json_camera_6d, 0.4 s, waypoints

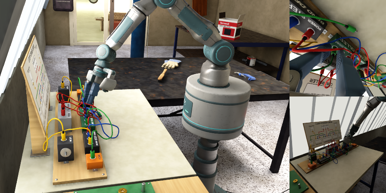R -269 29 1384, -34 94 4, 69 28 -67, 20. Base. Camera 655, 7 -92 -38
{"arm": {"position": [-0.269, 0.029, 1.384], "rotation": [0.637, 0.201, 0.744, 0.690, 0.283, -0.667], "gripper": 0.020}, "base": [0.000, 0.000, 0.000]}

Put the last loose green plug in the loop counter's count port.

{"arm": {"position": [-0.233, -0.021, 1.384], "rotation": [0.491, 0.079, 0.867, 0.827, 0.269, -0.493], "gripper": 0.020}, "base": [0.000, 0.000, 0.000]}
